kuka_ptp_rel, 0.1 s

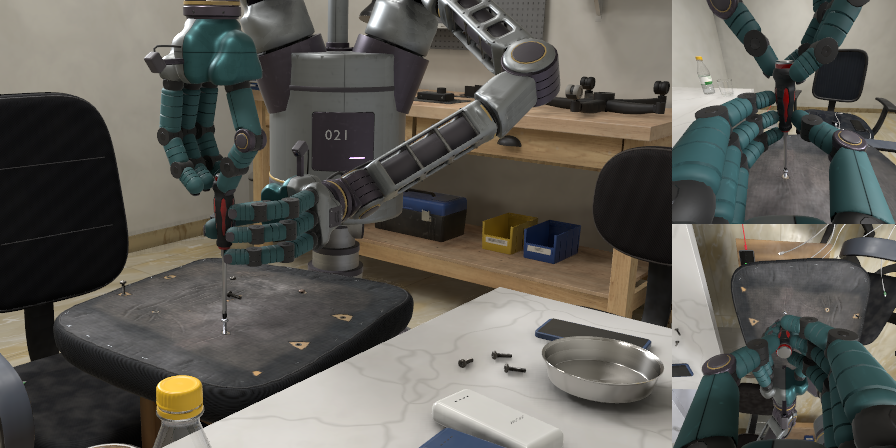R joints -8 57 -21 67 -3 56 129, 847 -257 227, 0 0 -100, -67 -74 0, 17, tips 0 -22 230, 37 7 232, 0 22 234, -37 18 234. L joints 32 102 41 90 121 43 -138, 827 -238 134, 75 -67 -1, -67 -75 0, 18, tips 0 26 232, 37 -25 234, 0 -20 235, -37 -14 234. Torso joints 175. Camera 2074 -178 461, -97 8 -25, 8 100 1

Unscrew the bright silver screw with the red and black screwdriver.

R: PTP_REL {A1 1.19, A2 -0.14, A3 2.50, A4 -0.21, A5 -2.40, A6 0.24, A7 -10.44}
R: GRIP(2.0)
L: GRIP(3.8)
